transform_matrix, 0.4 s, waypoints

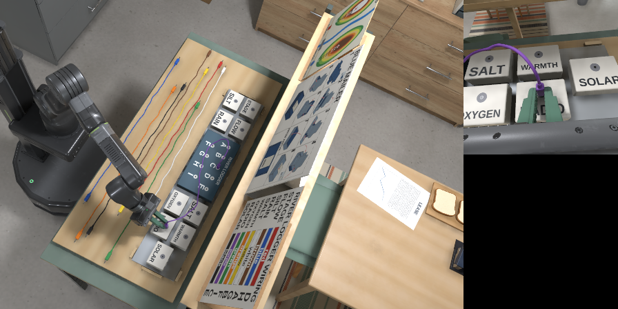R 685 -259 73, 73 -1 -69, -1 -100 0, 11. Base. Camera 859 -644 1667, -4 43 -90, 90 41 16
matrix: 0.687 -0.012 0.727 0.685 -0.005 -1.000 -0.012 -0.259 0.727 0.004 -0.687 0.073; gripper: 0.011
base: 0.000 0.000 0.000

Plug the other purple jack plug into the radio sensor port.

matrix: 0.707 -0.011 0.707 0.684 -0.008 -1.000 -0.008 -0.259 0.707 0.000 -0.707 0.074; gripper: 0.000
